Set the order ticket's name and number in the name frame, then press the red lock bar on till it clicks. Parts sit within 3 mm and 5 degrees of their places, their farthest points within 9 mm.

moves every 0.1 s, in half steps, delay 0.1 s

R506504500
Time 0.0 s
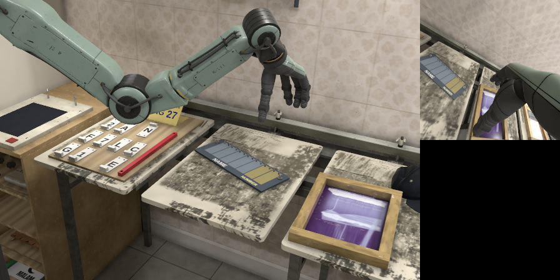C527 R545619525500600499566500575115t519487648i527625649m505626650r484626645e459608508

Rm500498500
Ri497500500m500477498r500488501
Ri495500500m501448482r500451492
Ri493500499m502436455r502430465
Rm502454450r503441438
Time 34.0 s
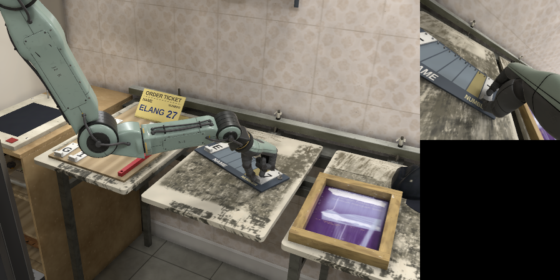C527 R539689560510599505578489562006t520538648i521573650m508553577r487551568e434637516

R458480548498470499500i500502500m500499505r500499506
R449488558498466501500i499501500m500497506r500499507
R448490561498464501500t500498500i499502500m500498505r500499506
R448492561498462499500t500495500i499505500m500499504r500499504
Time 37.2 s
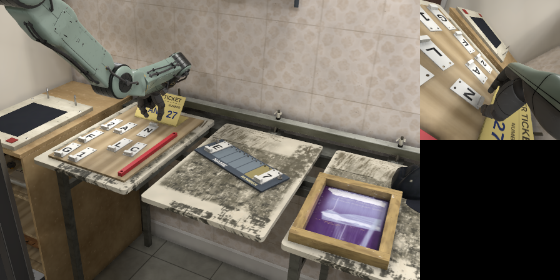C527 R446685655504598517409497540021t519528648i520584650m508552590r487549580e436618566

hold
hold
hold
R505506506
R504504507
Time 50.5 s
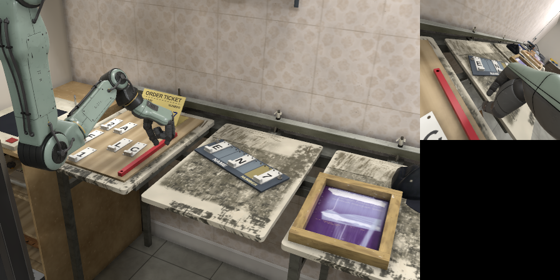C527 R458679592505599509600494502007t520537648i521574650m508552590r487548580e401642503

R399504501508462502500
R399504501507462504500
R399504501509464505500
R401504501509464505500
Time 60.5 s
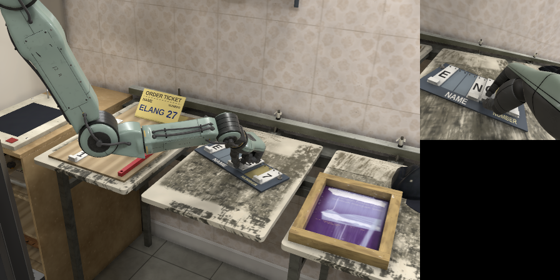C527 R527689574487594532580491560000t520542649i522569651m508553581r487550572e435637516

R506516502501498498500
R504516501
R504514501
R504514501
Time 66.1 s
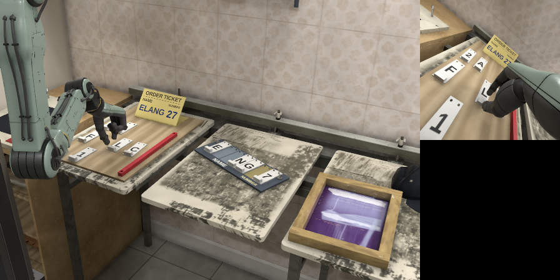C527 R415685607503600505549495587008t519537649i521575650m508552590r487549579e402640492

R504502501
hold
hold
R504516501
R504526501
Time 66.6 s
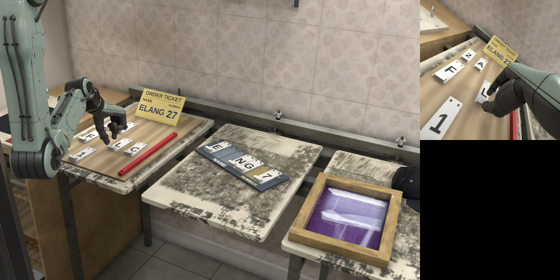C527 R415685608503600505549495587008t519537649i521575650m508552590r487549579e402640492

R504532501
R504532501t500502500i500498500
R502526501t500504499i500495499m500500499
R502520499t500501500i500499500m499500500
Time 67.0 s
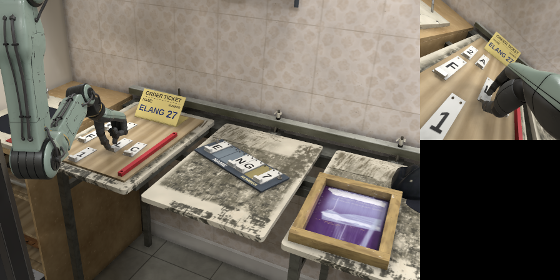C527 R415690608503600505549495587007t519537649i521575650m508552590r487549579e402640492

hold
hold
R504504501t500501500i500499500
Rt500505500i500495500
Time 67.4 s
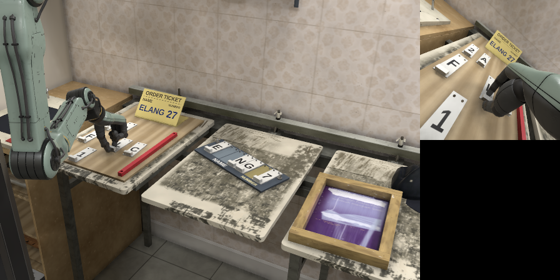C527 R415692607503600505549495587005t519539649i521573650m507552590r487549579e402640491

hold
Rt500505500i501495500
Rt500501499i500498499
Rt500505498i501494498m501500498r500500499
Rt501507497i501492497m501500496r500500496
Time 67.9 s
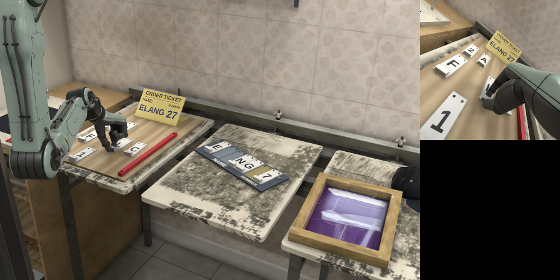C527 R415692607503600505549495587001t519541649i521570650m507552590r487549579e402640491

Ri501493498
R504500501t501507498m500500496r500500496
R504490501m500500496r500500497
R504480501m500500496r500500497
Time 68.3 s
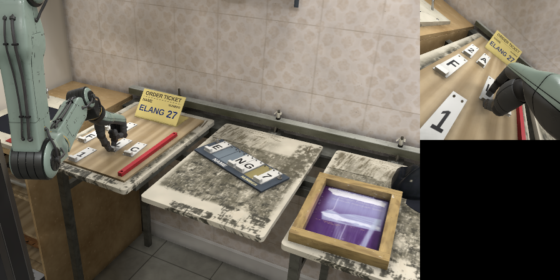C527 R415691607503600505549495587000t520542648i522569650m508553584r487549574e402640491

R504474501m500500496r500500497
R504474501m500500496r500501497
R504484501
Rm500501497r500501498
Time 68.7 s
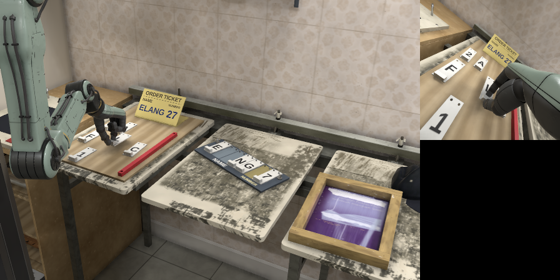C527 R415685607503600505549494587000t520542648i522569650m508553580r487550571e402640492

hold
Rr499501498
R504500501
R516488501500502500500
R534476498500504500500
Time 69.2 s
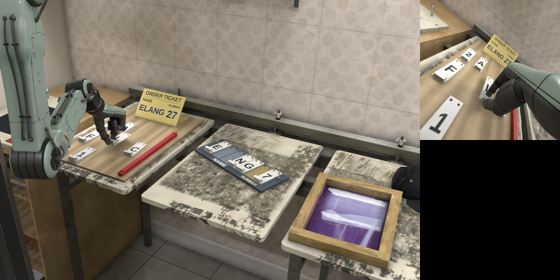C527 R415685607503600505549495587000t520542648i522569650m508554577r486551568e402640492

R560474495500506500500
R582478492500510500500
R595484491500512500500
R601488491501512498500
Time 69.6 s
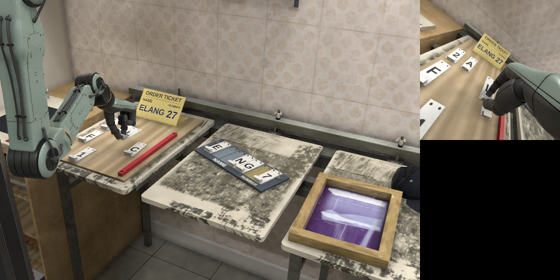C527 R427679606503600505554494584000t520542648i522569650m508554577r486551568e399641494

R603494492501512498500
R604498490499514498500
R604502490499514498500
R603506492501512496500
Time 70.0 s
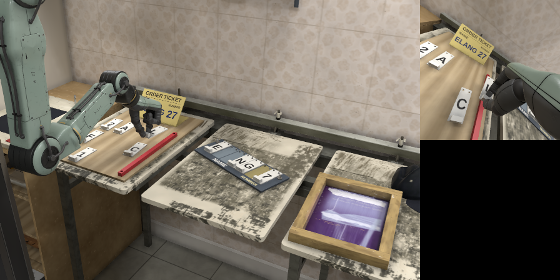C527 R452676604504600506563493578000t520542648i522569650m508554577r486551568e399642503

R603508492501512496500
R603510492499514498500
R603514492499514498500
R601518491501514498500
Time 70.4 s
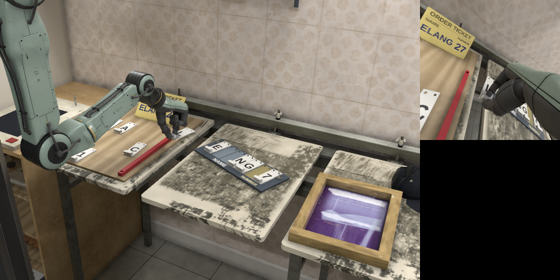C527 R472677602505600506569492572000t520542648i522569650m508554577r486551568e404642510

R601522491501514496500
R599526493499512496500
R590530494499510498500
R577534494501510498500
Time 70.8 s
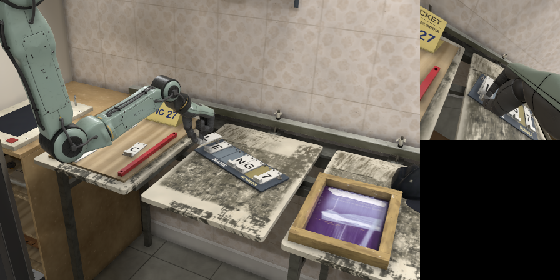C527 R497681600507600506576491564000t520542648i522569650m508554577r486551568e415641519

R553536497501508498500
R531534501
R514522502
R503510503
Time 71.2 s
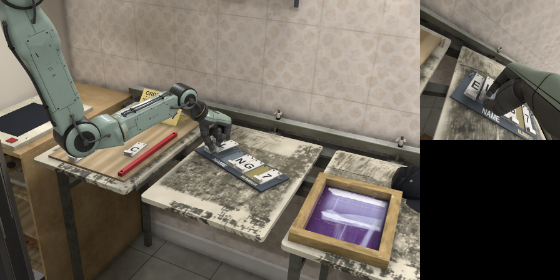C527 R507687599507600506579491561000t520542648i522569650m508554577r486551568e419640521

hold
R501506502501502498500
hold
hold
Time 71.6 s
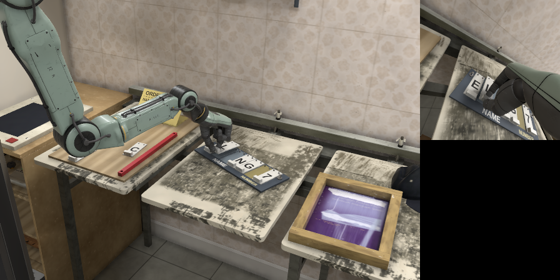C527 R507687599508599506579490560000t520542648i522569650m508554577r486551568e419640521

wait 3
R502506501
hold
R504506501
hold
hold
R504512501
R504516501500498500500
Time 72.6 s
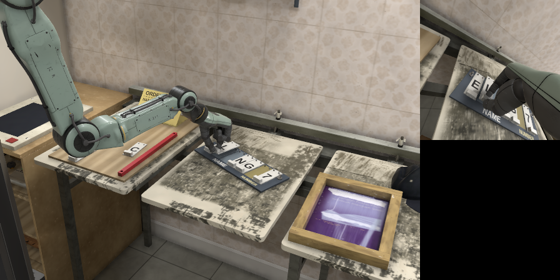C527 R507688599509599506579490560000t520542648i522569650m508554577r486551568e419640521

R504516501
R504516501
R501516502
R501514502
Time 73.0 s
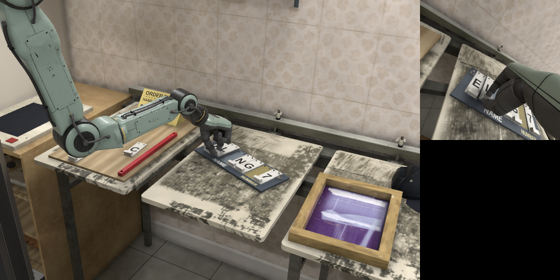C527 R507690599509599506579490560000t520542648i522569650m508554577r486551568e419640521

R504512501
R504512501
R504510501
hold
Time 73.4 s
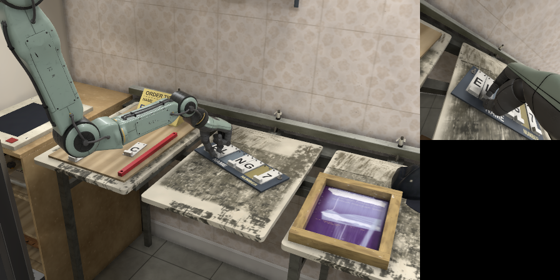C527 R507692599509599506579489560000t519542648i522569650m508554577r486551568e419640521

hold
Rt501503499i501497499
Rt500499500i500499500
Ri500501500
Rt500499500
Rt500499500i500501500
Rt500499500i500501500
Rt500497500i499504500
Ri499505500
Rt500499500
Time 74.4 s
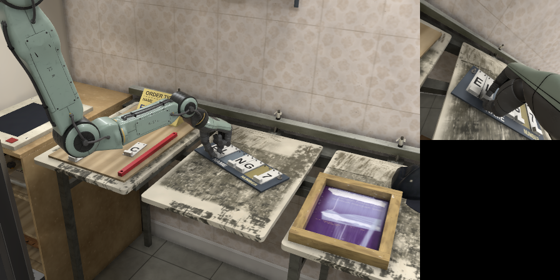C527 R507692599509599506579490560005t519539648i521572650m508554577r486551568e419640521

Ri499503500
R499496502
R496476505i500500499
R479464514500498500500i500500499m500498504r500498505
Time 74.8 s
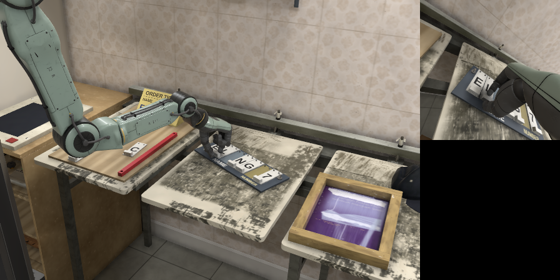C527 R507691599509599506579490560007t519538648i521576650m508554577r486551568e418640521

R450468527498494501500t500499500i500499500m500499504r500499506
R428478537498490501500i500500501m500497506r501499507
R418482542499488502500m500500508r501499506
R416488543499488502500r500499505
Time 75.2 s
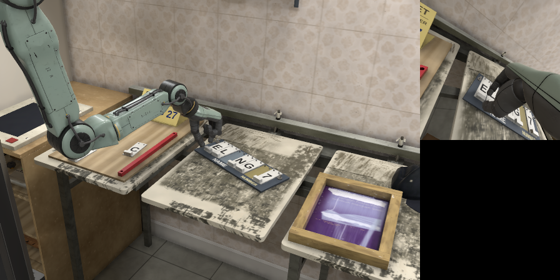C527 R496684604508599505576490564007t519538648i521575650m508552582r486550574e414641520

R413492545499490502500
R413494545499490504500m499501502r500500502
R413494545499488504500
R413496545501488502500m500500501
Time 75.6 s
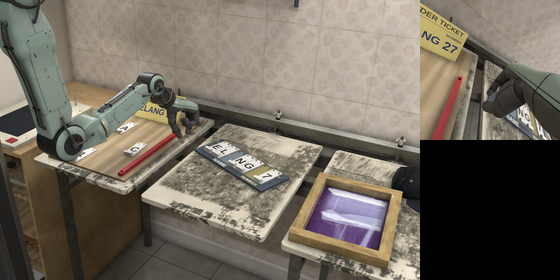C527 R474680614507600505570491570007t519537648i521575650m508552588r486548579e409641517

R411498546501488502500m500500501
R411502544499488504500
R413502545499488504500
R413502546499488502500
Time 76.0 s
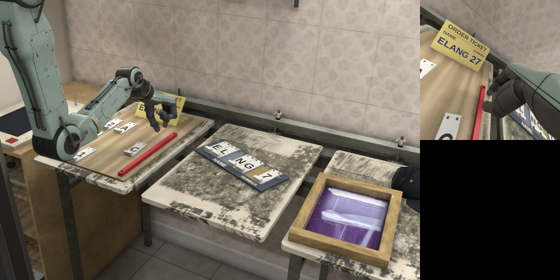C527 R455679623506600505565492576007t519537648i521575650m508552589r487548580e407641517

R411504546499488502500
R411508544499488504500
R411510544499488504500
R418514544499488502500
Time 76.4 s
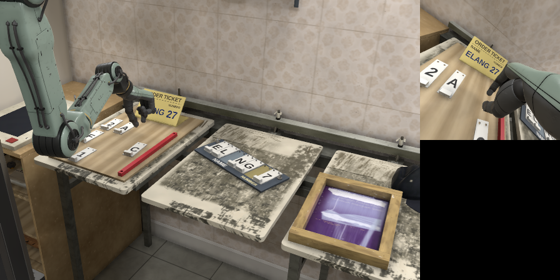C527 R435679632505600505558493581007t519537648i521575650m508552590r487548580e405641520

R423516541499490502500
R438520533499492502500
R458524521499494502500
R478520512
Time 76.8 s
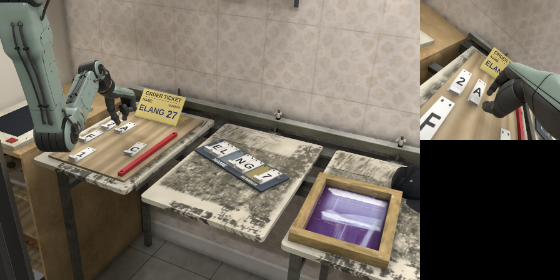C527 R416683641504600504552494586007t519537648i521575650m508552590r487548580e404640526

R494510506501498502500
hold
hold
hold
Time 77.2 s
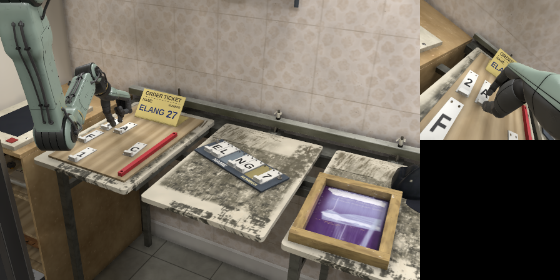C527 R414684642503600505551494586007t519537648i521575650m508552590r487548580e403640526

hold
hold
R502502501
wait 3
R504514501
R504526499
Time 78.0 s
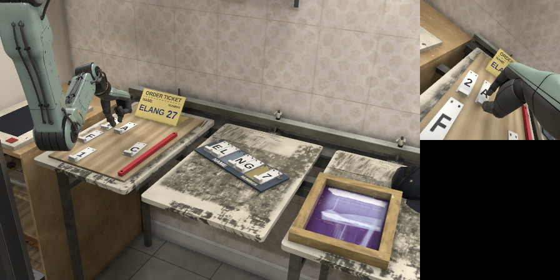C527 R414684642503600505551494586007t519537648i521575650m508552590r487548580e403640526

R504532499
R502532501i500499500
R502528501498500499500t500501500i500496499
R502520501t501505499i501493498m500500497r500500497
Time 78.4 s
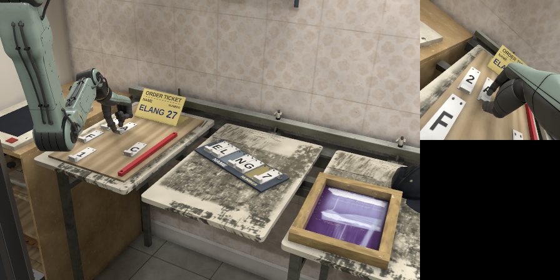C527 R414690642503600505551495586007t519537648i521575650m508552590r487548580e403640526

Rt500499501i500499500m500500501r500499500
Rt500502500i500498500m500500499r500500499
Rt500499501i500502501m500500502r500500502
Rt500504500i500497500
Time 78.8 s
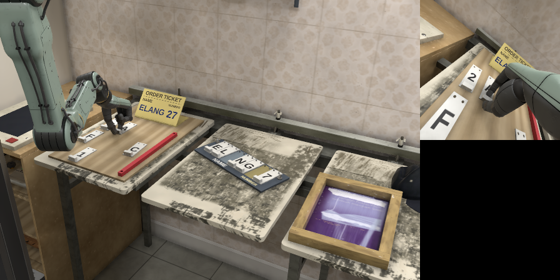C527 R414692642503600504551495586004t519539649i521571650m508552589r487548579e403640526

Rt500505500i500497500m500500501r500500501
Rt500505500i500496500
Rt500502500i500499500
Rt501505498i501495498m500500498r500500498
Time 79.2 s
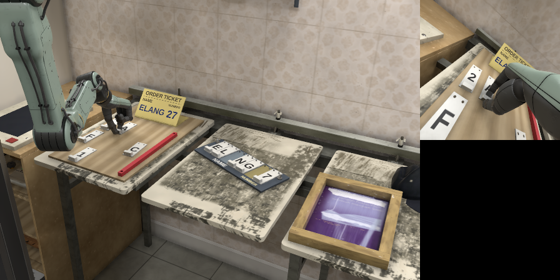C527 R414692642503600504551495586000t519541649i521570651m508552590r487548580e403640526

Rt501507497i501493497m500499496r500500496
hold
R503500503t500508498i501493498m500500496r500500496
R502490501m500500496r500500497
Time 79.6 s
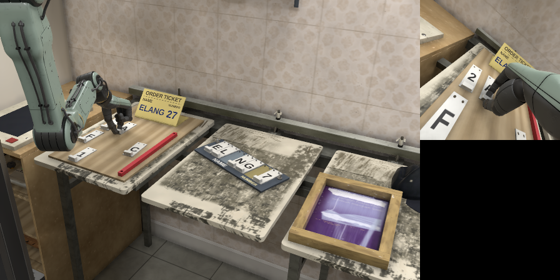C527 R414692642503600504551495586000t520542648i522569650m508552586r487548576e403640526

R502478501m500500496r500500497
R502474501t501507498m500500496r500501497
R504474501
R504484501t502507498m500500496r500501497
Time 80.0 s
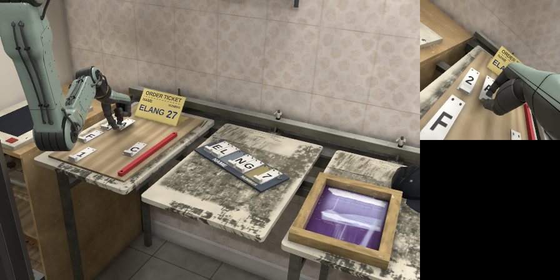C527 R414687642503600504551495586000t519543648i522569650m508552581r487549572e403640526

hold
Rm500501497r500501498
hold
R504502499r500502499
R517490493500502500500
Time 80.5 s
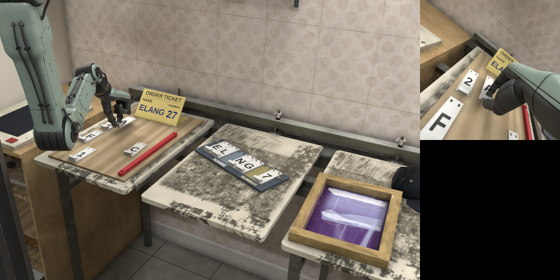C527 R414685642503600504551495586000t519543648i522569650m508553577r487550569e404640527

R534476483500504500500
R559474472500508500500
R579478459500510500500
R592484453500510500500
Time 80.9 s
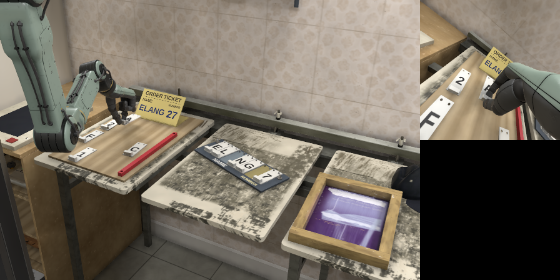C527 R422680638503600504554494584000t519543648i522569650m508553577r487552569e404641524

R594490453500510500500
R596494452501512498500
R596496452501512498500
R597500450499510498500
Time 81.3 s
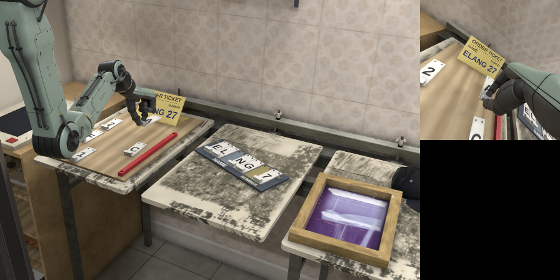C527 R442677628504600505561494579000t519543648i522569650m508553577r487552569e406641518

R597504450499512498500
R596506452501512498500
R596506452501512498500
R596508452499512498500
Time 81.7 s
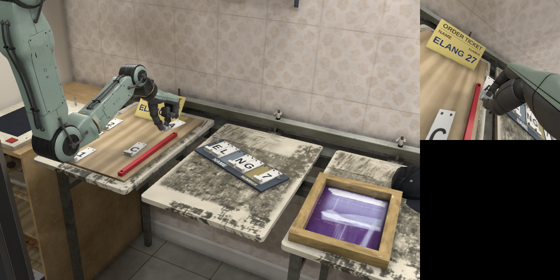C527 R466676615505600506568493573000t519543648i522569650m508553577r487552569e408641516

R596512452499512498500
R596514452499510498500
R597516450499510498500
R596520452501512498500
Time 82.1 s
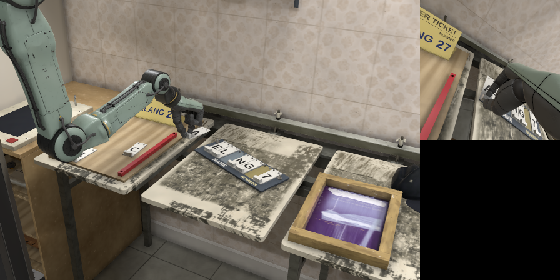C527 R485678605505600505573493568000t519543648i522569650m508553577r487552569e411641517

R594524453501512498500
R588528458499510498500
R576532465499510498500
R554534475
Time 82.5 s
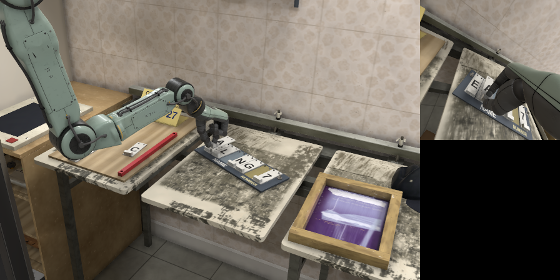C527 R505682595506600505578492561000t519543648i522569650m508553577r487552569e418640520

R531534487501504498500
R516522496
R506510500
hold
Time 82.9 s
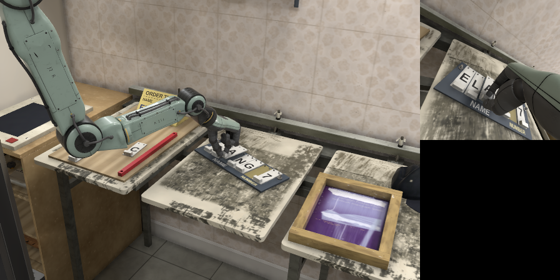C527 R513687591507600505581491558000t519543648i522569650m508553577r487552569e421640520

hold
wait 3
R503506503
hold
hold
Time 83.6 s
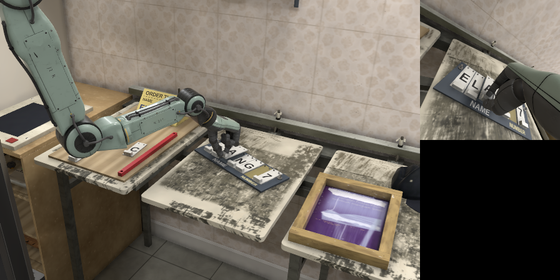C527 R513688591508600505581491558000t519543648i522569650m508553577r487552569e421640520

hold
R504510499
R504516499498498499500
R504518501
R504516501
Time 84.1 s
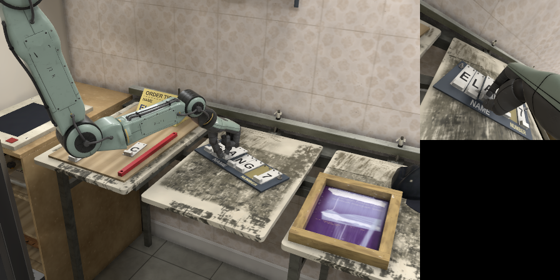C527 R513689591508600504580491559000t519543648i522569650m508553577r487552569e421640520

R504514501
R504514501
R502514501
R502514501
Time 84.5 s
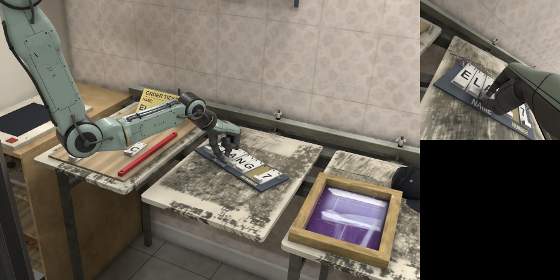C527 R514691591508600504580491559000t519543648i522569650m508553577r487552569e421640520

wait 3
Rt501503499i500496499
Rt499500500i500499500
Rt500499500i500501500
hold
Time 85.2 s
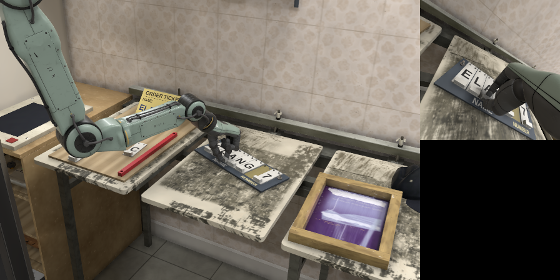C527 R513692591508600504580491559002t519541649i521570650m508553577r487552569e421640520

Rt500499500i500501500
Ri500501500
Rt500496500i499504500
Ri499504499
Rm500500502r500499502
R503506503i500501500m500499506r500498505
R501496504m500499505r500497508
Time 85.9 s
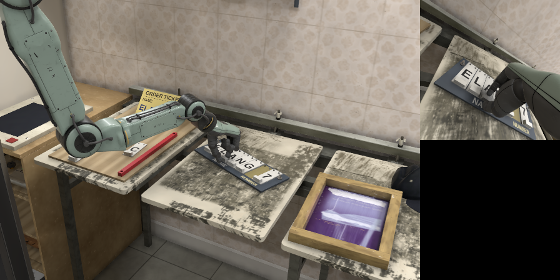C527 R513692591508600504580491559007t519537649i521574649m508553577r487551569e421640520

R496476505m500497505r500498507
R477466514500496500500m500498505r500499505
R449470530500492500500m500499504r500500503
R426480542499490502500
